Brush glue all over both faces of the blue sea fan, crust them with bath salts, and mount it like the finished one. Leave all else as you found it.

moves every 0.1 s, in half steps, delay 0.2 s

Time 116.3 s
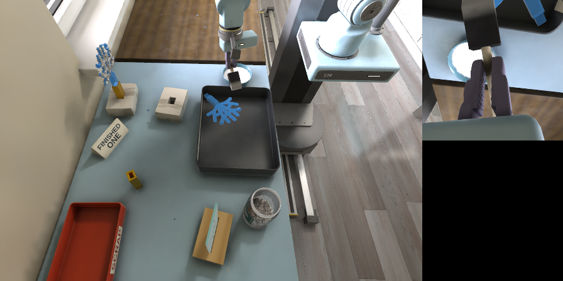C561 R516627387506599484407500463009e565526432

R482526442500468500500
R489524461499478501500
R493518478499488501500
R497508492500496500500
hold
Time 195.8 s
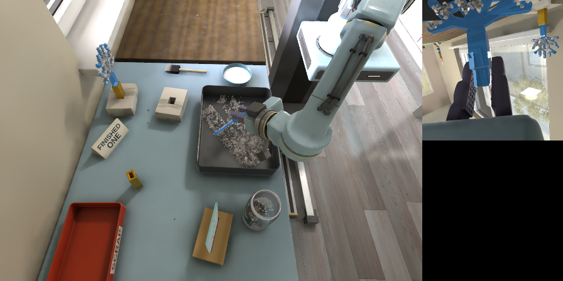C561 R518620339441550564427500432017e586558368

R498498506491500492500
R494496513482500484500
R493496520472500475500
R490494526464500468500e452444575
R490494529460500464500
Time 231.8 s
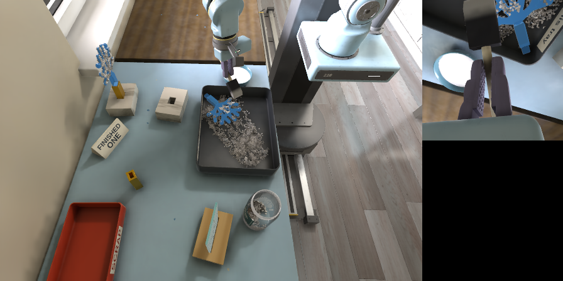C561 R514628376512598483417501444008e551539437

R492522461499492501500e484528470
R496518478500496500500e489520482
R498518490
R500522497
R500526500501500501500
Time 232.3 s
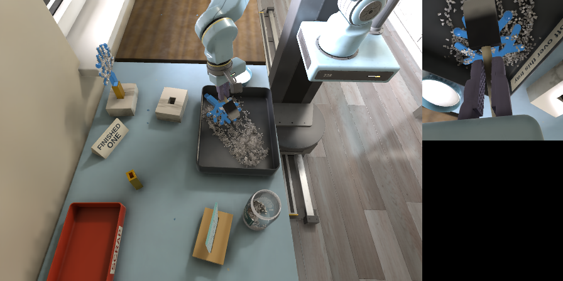C561 R512634364513598484422500438008e548545430

R501526501503500503500
R500520500503500503500
R499512501503500503500
R496504504503500503500
R494502510
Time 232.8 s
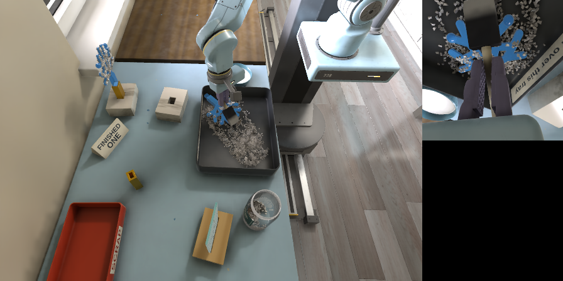C561 R512640363511598486422500438008e546548427

R491500513503500503500
R489500512
R491500510503500503500
R491500513
R492500512501500501500
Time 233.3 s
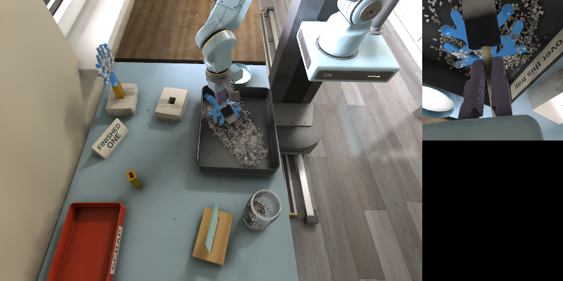C561 R510640366510599488422500438009e546548427

R491500510501500501500
R491500510503500503500
R491500513
R492500512501500501500
R491500510504500501500
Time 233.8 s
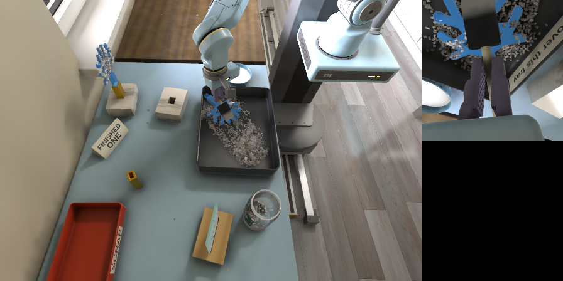C561 R507641369508599489422500438009e547547428

R491500510
R492502512501500501500
R491502513501500501500
R491500510503500503500
R491500510
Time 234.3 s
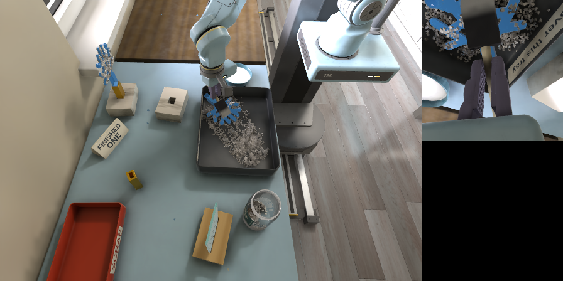C561 R505641372507599492422500438009e546547429

R492500512501500501500e495502509
R491500513501500501500
R491500510503500503500
R491500510
R492500512503500503500
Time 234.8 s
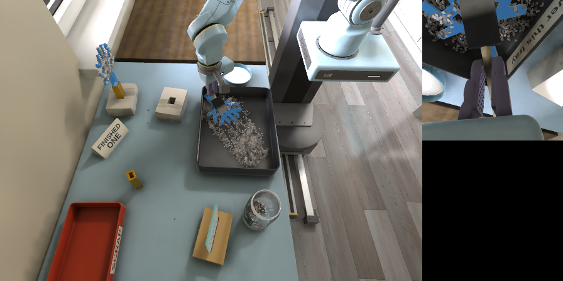C561 R502641375505600493422500438009e546547430

R491500513
R491500510501500501500
R489500512501500501500
R492500512503500503500
R495500506
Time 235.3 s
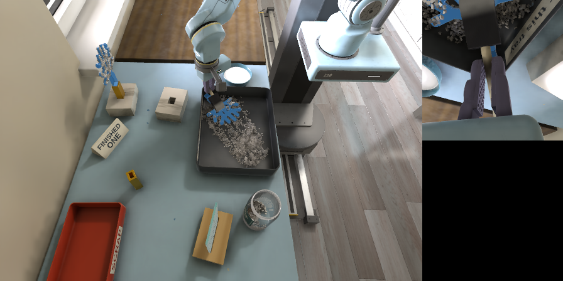C561 R500641378504600495422500438009e546547431

R499500501
R501494499
R501490499
R503486497
R503486497
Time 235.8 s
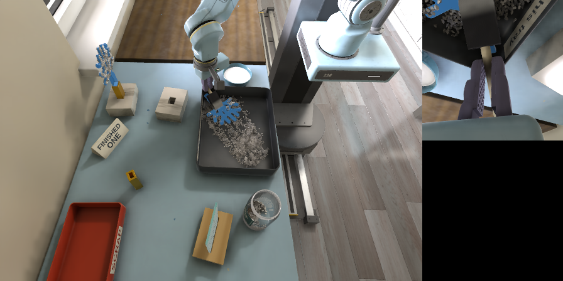C561 R499640379502600497422500438008e546547431

hold
hold
hold
R505500483500512500500
R512502465501522501500
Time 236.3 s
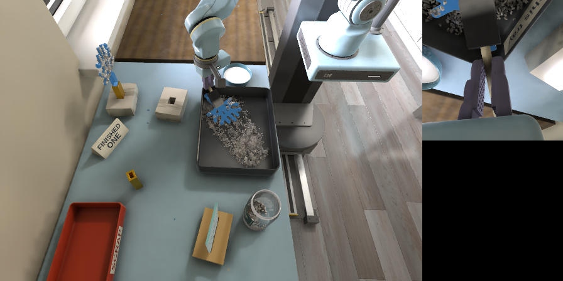C561 R499638379502600497422500438008e547545431

R516508458504526501500
R515512462504526501500
R510514477503516503500e502508477
R504512493503504503500
R498506506501502501500
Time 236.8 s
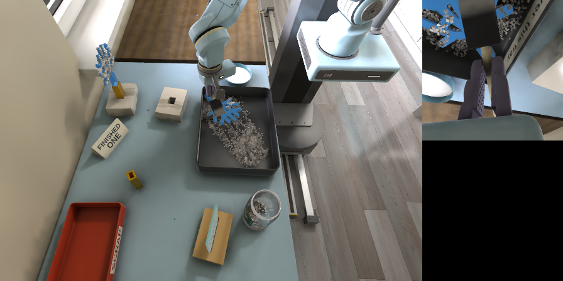C561 R502639371501600498412500453008e549546423

R495502512504504501500
R495500514504504501500
R495500514503504503500
R497500516501504501500
R497500513503504500500
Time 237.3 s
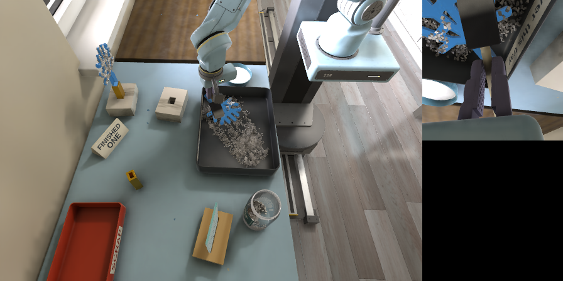C561 R502641372499600501410500457009e549546422

R497500513503504500500
R497502513503504503500
R495502514503506503500
R495500514
R495500514503504500500
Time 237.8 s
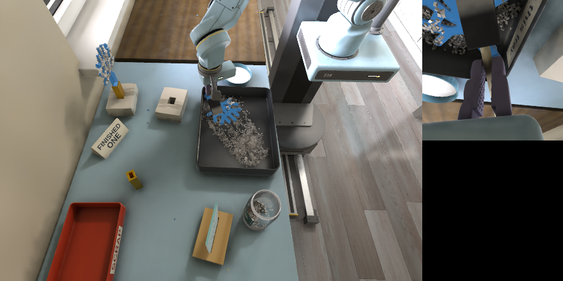C561 R501641376498600503408500461009e549545423

R495500514503504500500
R495500512504504501500
R497500513503506503500
R499500507501504501500
R499498504
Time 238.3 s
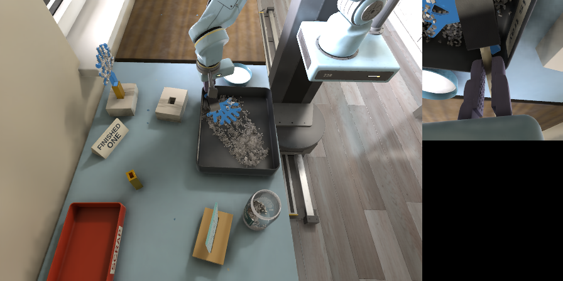C561 R500641380498600506406500465009e550545423

R500490503499500499500
R505480507496498499500
R510464519494496498500
R515452532496494499500e518462543
R527450551499488499500
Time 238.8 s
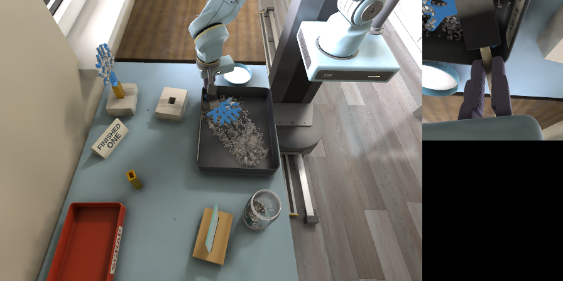C561 R500639381498600505406500466008e551543425

R537458570500480500500
R545476585501472501500
R551494593504470501500
R547518585504474501500e530472551
R542532573503480500500
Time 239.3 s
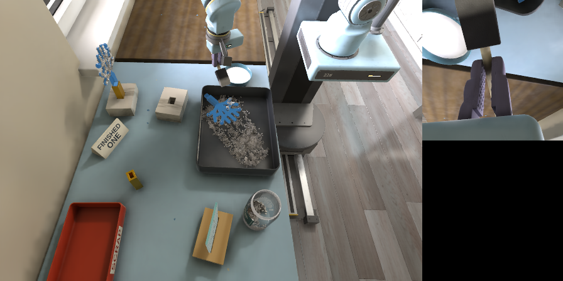C561 R509628400497600504414499449008e562528441

R531542552503488500500
R520544531
R511542515501498501500
R503532508
R501524501
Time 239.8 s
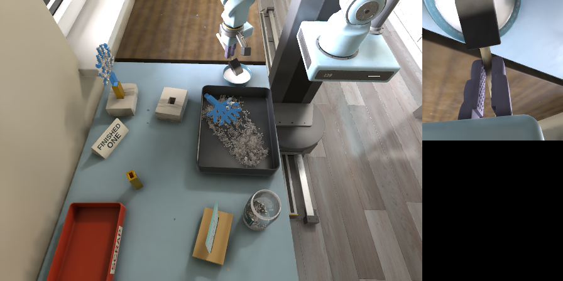C561 R518638415496600506421500438008e562527446

R500518500
R500510500
R500504500
hold
hold
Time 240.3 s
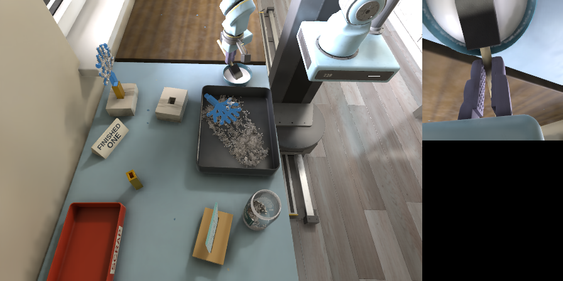C561 R518643415495600506421500438008e560529445

hold
R500496500
R500488500
R500480500
R500472497
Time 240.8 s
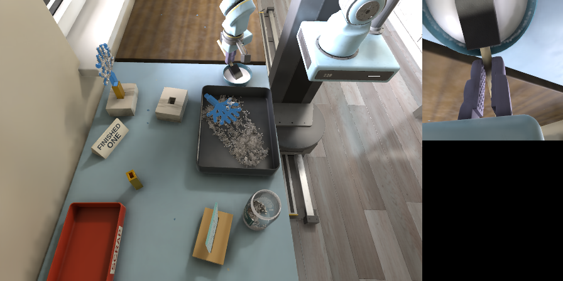C561 R518643415495600506421500438008e560529445

R498462487
R497454476499498499500e514488505
R496456456499496499500e510492495
R492460440500494500500e504498480
R492470418500492500500
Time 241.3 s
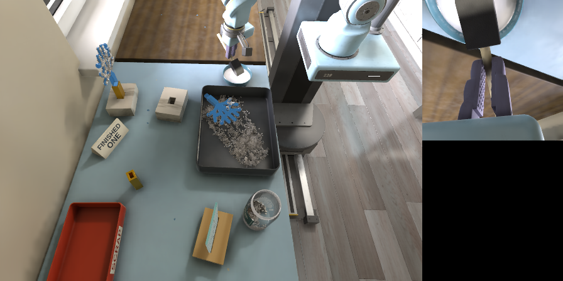C561 R517632411495600505422500437008e565525446

R493480408500492500500
R491494401500492500500
R491504399500490500500
R490516403500490500500e470538447
R492522413500492500500e470540449
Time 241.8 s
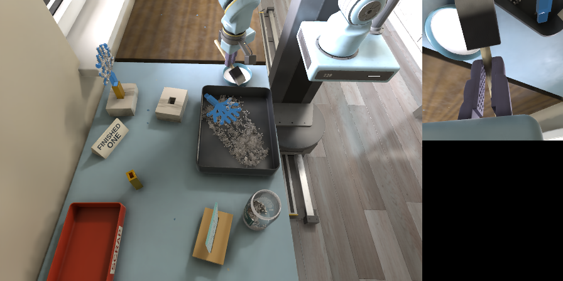C561 R516627388495600505427500432008e562529432

R494524428500494500500e476536455
R497524444499496501500
R497522465499496501500
R497518479
R500518492
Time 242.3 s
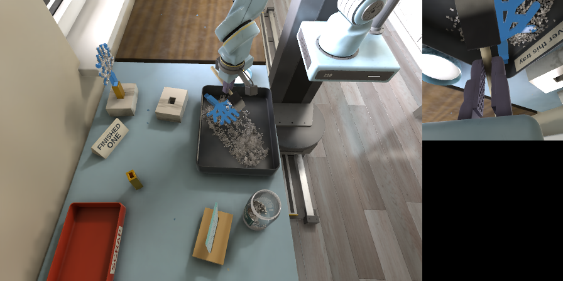C561 R514633368495600505431500427008e556538421

R500520497
R499524501501500501500
R501528501
R501522501501500501500
R499512501501500501500
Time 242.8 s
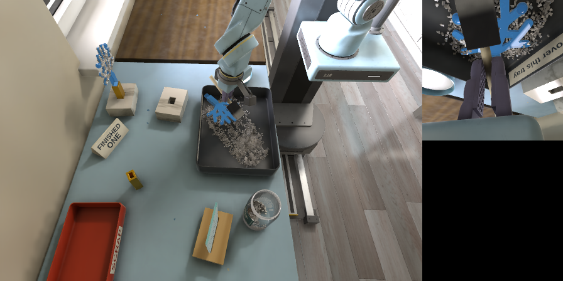C561 R514638366494600505432500427008e555541419

R495502503503500503500
R491500508
R489500512503500503500
R489500512
R489500509503500503500
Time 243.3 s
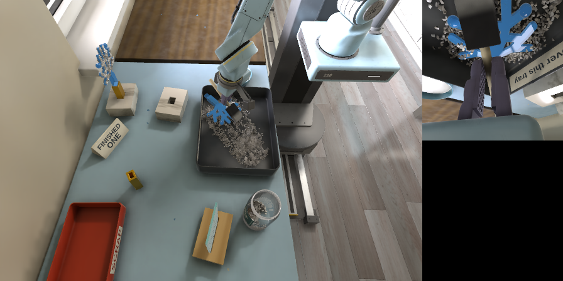C561 R513641367493600507432500427009e554542417

R489500509
R491502510500500503500
R489500512500500503500
R488500511503500503500
R489500509
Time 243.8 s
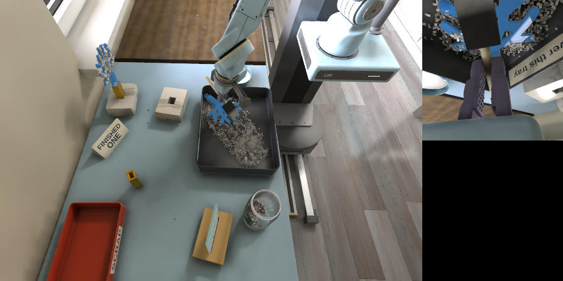C561 R510641369491599508432500427009e554542418

R491500508501500501500
R489500512503500503500
R489500509
R489500509503500503500
R489500512
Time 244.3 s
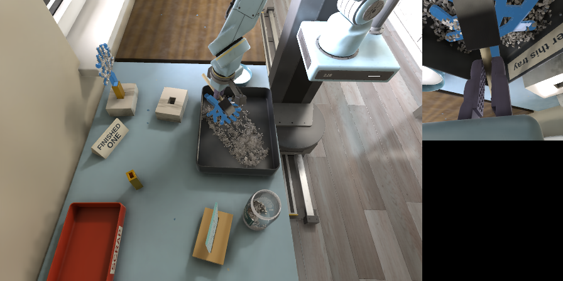C561 R507641372489599510432500427009e553542418

R491500510
R489500509501500501500e495504509
R489500509503500503500
R488500511
R488500511502500504500
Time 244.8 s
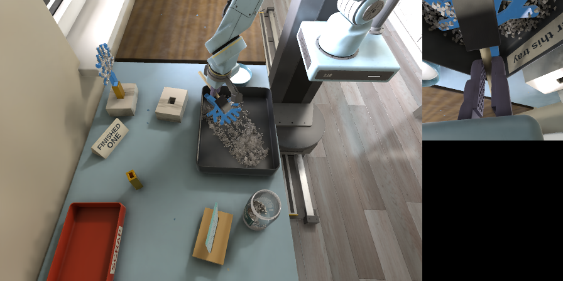C561 R504641375487598512432500427009e553543420

R491502510
R492502509501500501500
R488500511501500501500
R488500511503500503500
R491500510
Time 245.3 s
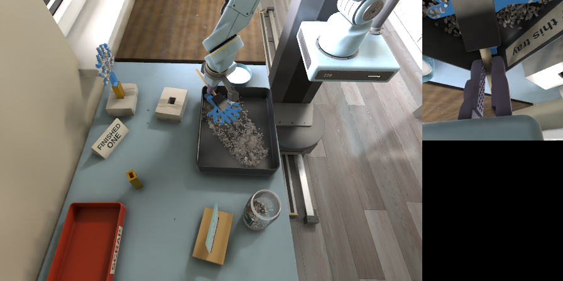C561 R501641378485598513432500427009e552543420

R492500509501500501500
R493500507501500501500
hold
R501496499
R503490497
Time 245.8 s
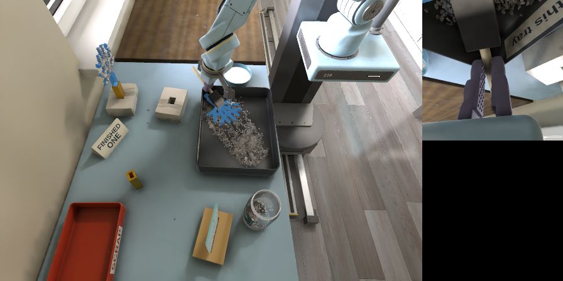C561 R499641380484598515432500427008e552543420

R503486497
R503486497
hold
hold
R500500500
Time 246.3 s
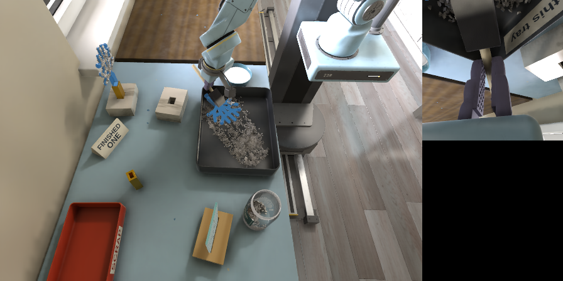C561 R500638379484598515432500427008e553542420

hold
R501500499500498500500
R516500491500490500500
R533500484500480500500
R540506479501474501500
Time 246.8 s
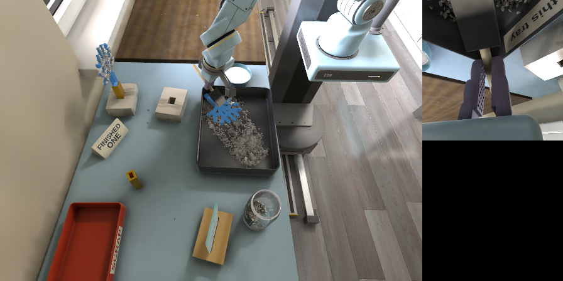C561 R500638379484598515433500426008e554541420

R537512479503474503500
R526514486503484503500e507496493
R510510495502494504500
R495508503500498503500
R489504503501496501500
